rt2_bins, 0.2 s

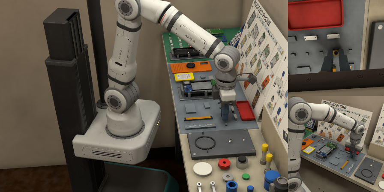R 474 -99 21, 0 0 -100, 31 -95 0, 12. Camera 584 -1363 930, -25 80 -55, 96 26 -6

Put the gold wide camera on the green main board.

0 128 128 133 128 128 128 236
